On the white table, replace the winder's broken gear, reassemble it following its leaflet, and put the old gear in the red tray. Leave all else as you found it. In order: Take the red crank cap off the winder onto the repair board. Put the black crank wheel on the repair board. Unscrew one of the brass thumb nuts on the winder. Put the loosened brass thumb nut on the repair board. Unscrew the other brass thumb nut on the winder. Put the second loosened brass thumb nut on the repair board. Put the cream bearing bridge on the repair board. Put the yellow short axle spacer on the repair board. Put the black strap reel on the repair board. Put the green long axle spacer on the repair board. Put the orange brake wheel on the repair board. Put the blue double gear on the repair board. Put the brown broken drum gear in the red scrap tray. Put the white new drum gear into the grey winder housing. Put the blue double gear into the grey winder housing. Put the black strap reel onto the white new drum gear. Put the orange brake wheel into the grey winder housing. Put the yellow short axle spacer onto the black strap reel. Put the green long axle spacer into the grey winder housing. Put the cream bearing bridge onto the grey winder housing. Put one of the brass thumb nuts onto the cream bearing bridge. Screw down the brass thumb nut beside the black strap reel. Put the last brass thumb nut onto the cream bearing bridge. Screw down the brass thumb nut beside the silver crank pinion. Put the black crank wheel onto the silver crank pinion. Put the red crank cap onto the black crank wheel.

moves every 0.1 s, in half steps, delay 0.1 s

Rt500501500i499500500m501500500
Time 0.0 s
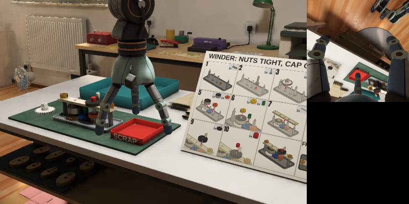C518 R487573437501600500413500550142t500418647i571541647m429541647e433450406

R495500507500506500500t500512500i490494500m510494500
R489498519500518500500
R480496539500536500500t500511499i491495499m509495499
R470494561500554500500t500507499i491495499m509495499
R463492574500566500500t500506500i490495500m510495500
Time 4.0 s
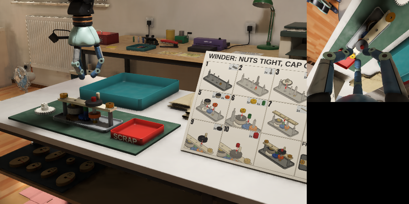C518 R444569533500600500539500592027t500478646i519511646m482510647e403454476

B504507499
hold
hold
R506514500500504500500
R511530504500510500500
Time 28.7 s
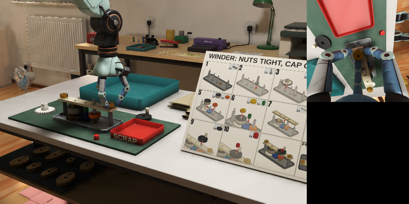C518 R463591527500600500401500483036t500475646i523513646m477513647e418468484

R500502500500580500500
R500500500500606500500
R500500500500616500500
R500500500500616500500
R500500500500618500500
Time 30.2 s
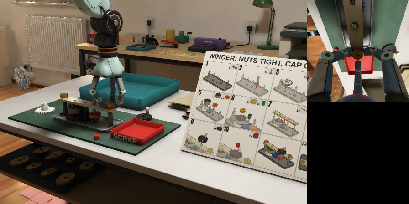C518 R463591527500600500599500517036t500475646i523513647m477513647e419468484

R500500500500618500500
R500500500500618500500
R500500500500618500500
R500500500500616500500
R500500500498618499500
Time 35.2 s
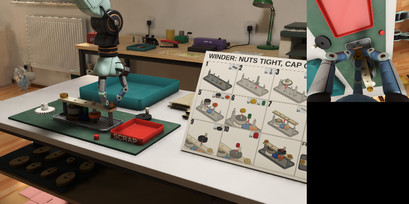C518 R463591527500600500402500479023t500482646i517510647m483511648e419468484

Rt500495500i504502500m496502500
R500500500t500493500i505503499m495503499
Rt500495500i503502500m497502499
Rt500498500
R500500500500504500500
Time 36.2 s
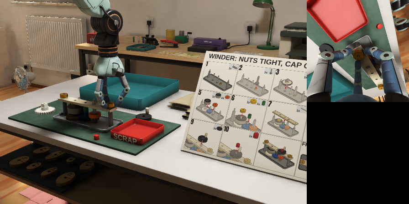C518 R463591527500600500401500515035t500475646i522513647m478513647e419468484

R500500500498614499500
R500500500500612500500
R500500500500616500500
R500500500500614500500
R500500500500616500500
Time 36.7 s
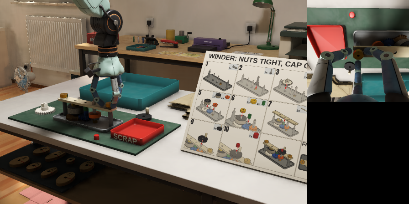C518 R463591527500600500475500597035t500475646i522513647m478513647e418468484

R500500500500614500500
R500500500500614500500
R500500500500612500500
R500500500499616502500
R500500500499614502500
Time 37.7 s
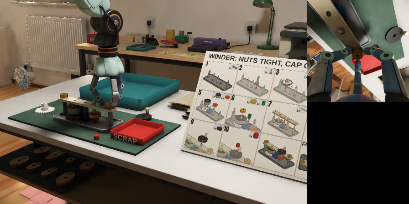C518 R463591527500600500598500480035t500474646i522513647m478513647e419468484

R500500500500614500500
R500500500500610500500
R500500500500590500500
R500500500500566500500t500505500i495497500m504498500
R500500500500536500500
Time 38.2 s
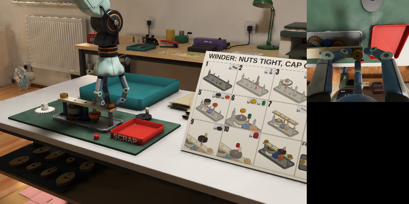C518 R463591527500600500530500405035t500475646i522513647m478512647e419468484

Rt500505500i495497500m504498500
Rt500505500i495497500m504498500
R500500500500500500500t500505500i495497500m504498500
Rt500501499i498499499m501500499
Rt500504498i494496497m506497497
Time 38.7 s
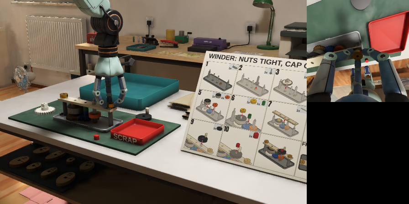C518 R463591527500600500520500402024t500480647i517510647m482510647e419468484

Rt500508496i489494494m510494495
Rt500510496i487493493m513493494
Rm512493494
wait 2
R500500500500476500500
R500500500500448500500t500509496
R500498500500418500500t500507497i490494495m510494495
R498498499500398500500t500506497i492495496m508496496
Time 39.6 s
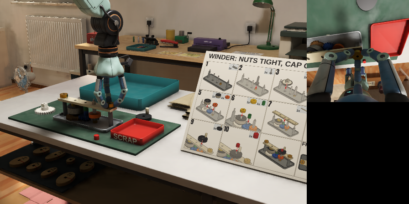C518 R463591527500600500545500411021t500481646i515509646m483509646e419468484

R499498497500390500500t500507497m509496496
R501500498500388500500t500508496i490494495m510495495
R501500498500384500500t500509496i489494494m511494495
R501498498502386501500t500510496i488494494
R501498498502386501500
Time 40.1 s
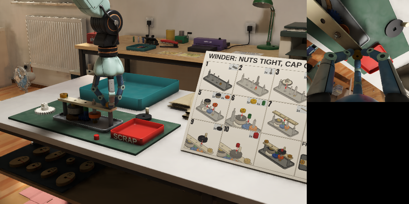C518 R463591527500600500599500484022t500481646i516509646m483509646e419468484

R501498498500384500500
R501498498500386500500
R503500499500386500500
R503498497500384500500
R503498499500384500500
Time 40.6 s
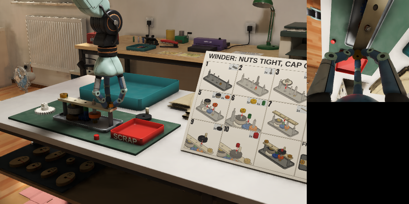C518 R463591527500600500563500578021t500481646i516509646m483509646e418468484

R504500499502386501500
R504498499502384501500
R504498499501386498500
R504500501501388498500
R504498501502386501500
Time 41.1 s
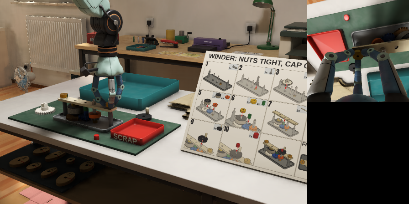C518 R463591527500600500451500587021t500482646i516509647m483510646e418468484

R504498501502386501500
R504500501501384498500
R502498501501388498500
R501498503500408500500t500508496i487493493m511492494
R501500503500436500500t500506497i490494495m508494496
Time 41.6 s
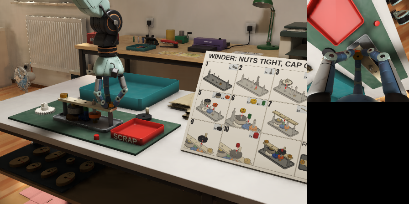C518 R463591527500600500401500510021t500482646i516510647m483510646e418468484

R502498501500466500500t500502499i497498499m503498499
R502498501500488500500t500499500i501500500m499501500
R501500503t500497500i503502500m498502500
Rt500495500i504502500m496503500
Rt500494500i506503499m495502499
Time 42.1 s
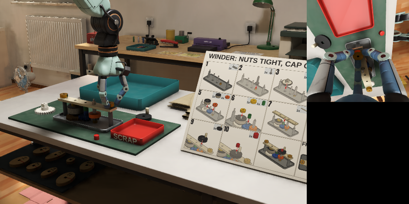C518 R463591527500600500402500479025t500480646i517511647m481511647e419468484

Rm497501500
Ri502501500
R500500500500504500500
R500500500500524500500
R500500500500550500500
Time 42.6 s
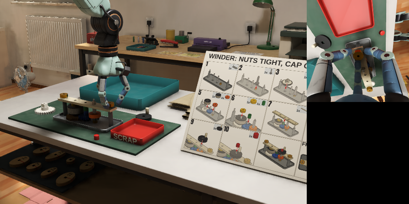C518 R463591527500600500401500483036t500474646i522513647m477513647e419468484

R500500500500580500500
R500500500500604500500
R500500500500612500500
R500500500500614500500
R500500500498616499500
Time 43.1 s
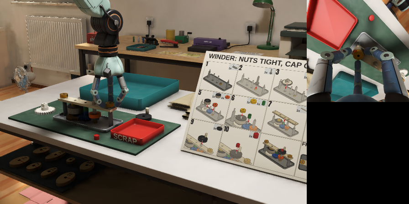C518 R463591527500600500415500553036t500474646i522513647m477513647e419468484

R500500500498612499500
R500500500500612500500
R500500500500616500500
R501500498500616500500
R500500500500612500500
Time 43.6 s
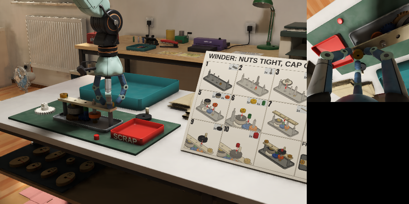C518 R463591527500600500508500600035t500474646i522513647m477513647e418468484

R500500500500614500500
R500500500500616500500
R500500500500612500500
R500500500500614500500
R500500500500614500500
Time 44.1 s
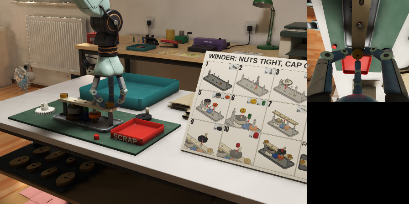C518 R463591527500600500591500542035t500474646i522513647m477513647e418468484

R500500500500616500500
R500500500500612500500
R500500500500614500500
R500500500500614500500
R500500500500612500500
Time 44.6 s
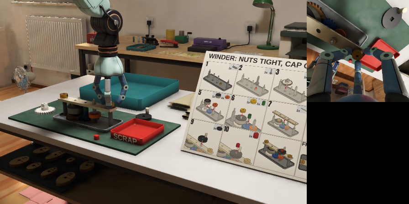C518 R463591527500600500574500433035t500474646i522513647m477513647e419468484

R500500500500592500500
R500500500500568500500t500504500i496497500m504498500
R498500499500536500500
Rt500504500i495497500m504498500
R500498500t500504500i495497500m504498500
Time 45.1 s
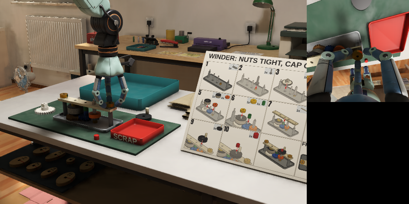C518 R463591527500600500521500402030t500477646i520511647m480511647e419468484

Rt500504500i495497500m504498500
Rt500504501i497499500m504498500
Rt500502499i496498498m504498498
Rt500505497i491495495m509495495
R500502500t500509495i487492492m513493493
hold
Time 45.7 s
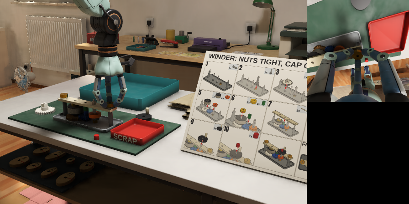C518 R463591527500600500521500402023t500480647i516509647m483510647e418467484

hold
Ri488494494
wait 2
R500500500500476500500
R500500500500448500500
R500498500500420500500
R500498500500398500500
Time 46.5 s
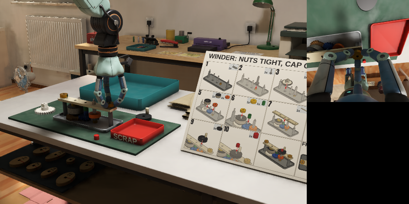C518 R463591527500600500545500411021t500481646i515509646m483509646e418468484

R500500500500388500500
R501500498500388500500
R501500498500386500500
R501500498500386500500
R501498498502386501500
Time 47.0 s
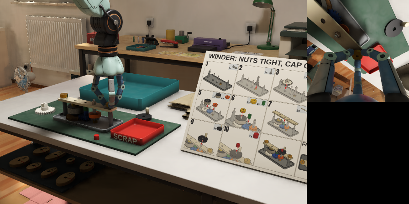C518 R463591527500600500600500495021t500480646i515508646m483509646e418468484

R501498498502388501500
R501500498500384500500
R501500498500386500500
R503500499500386500500
R503498499500384500500
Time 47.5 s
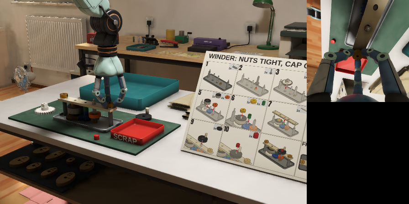C518 R463591527500600500562500578021t500481646i516508646m483509646e418468484

R503498499500384500500
R503500499500384500500
R503500499502384501500
R503498499502386501500
R504498499501386498500
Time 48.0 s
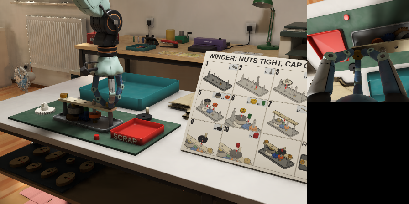C518 R463591527500600500460500592021t500481646i516509647m484510646e418468484

R504500501501384498500
R502500501500386500500
R502500501500390500500m511492494
R502500501502408501500
R502500501502434501500
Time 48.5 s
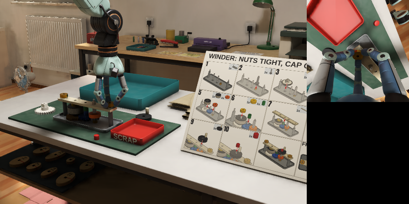C518 R463591527500600500400500502021t500481646i516509647m484510646e419468484

R502500501501466498500
R500500500501488498500
hold
hold
R502498501
R502494501
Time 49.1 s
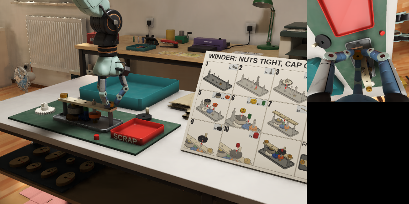C518 R463591527500600500402500479021t500481646i516509647m483510646e418467484

R500490500
R500488500
R500488500
R500492500
Rt500506497i489496495m510493495
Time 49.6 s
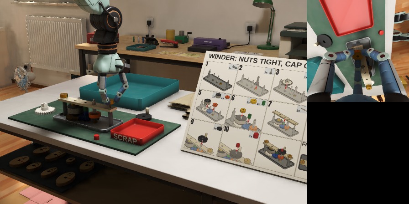C518 R463588527500600500402500479021t500481646i516509646m483509646e417466483

Rt500505498i491497496m508495496
hold
hold
R501498504500508500500
R503494510500520500500
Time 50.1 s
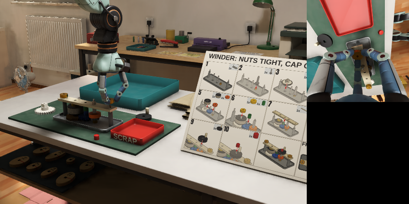C518 R463588527500600500402500480022t500480646i515509646m483509646e417466483

R506498519499542502500
R508506531499566502500
R509516539498586499500
R512522545498596499500t500507497i490495496m511494495
R511526546500602500500t500508497i489494495m512493494
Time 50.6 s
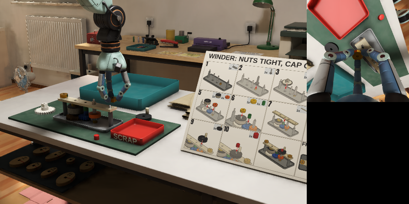C518 R465590535500600499407500536022t500480646i515509646m483509646e420472488

R511526546501602498500t500509496
R512528545501604498500i489494494
R512530545500606500500
R511534540500602500500m513493493
R509534535500598500500
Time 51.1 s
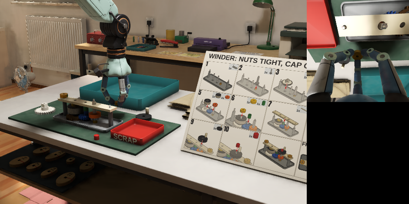C518 R468597546500600499467500595021t500481646i515509646m483509646e422481494

R506534530501590498500
R505532523501576498500
R503530514501562498500
R502526507500550500500
R501520503500532500500
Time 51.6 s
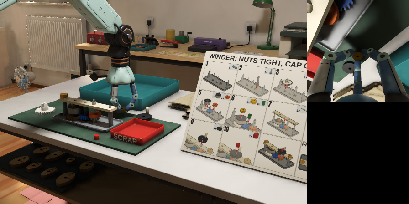C518 R470606553500600499542501591021t500481646i515509646m483509646e425492500

R502516501
R500510500
R500504500
hold
hold
Rt500506497i492496496m509495496
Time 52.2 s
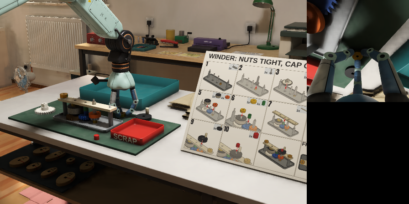C518 R470609553500600499555501584021t500481646i515509646m483509646e426494501

Rt500502499i498499499m503499499
Rt500499500i501501500m499501500
Rt500497500i503502500m497502500
Rt500494500i505503500m495502500
Rt500494500i507504500m495503500
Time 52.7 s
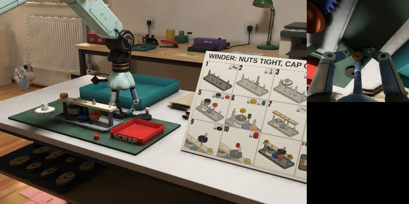C518 R470609553500600499555500584027t500478646i518510647m481511646e426494501

Rt500496501i505503500m497502500
hold
R500498500
R500486500500502500500
R496472499500510500500
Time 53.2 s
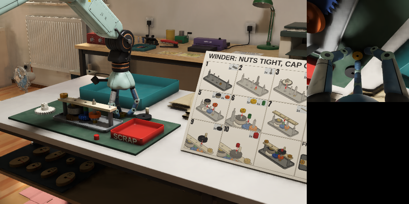C518 R470608553500600499555500583037t500473647i523513647m477513646e425493500

R483458500500538500500
R465450502500570500500
R442452503500594500500
R425460503498606499500
R418468503498608499500
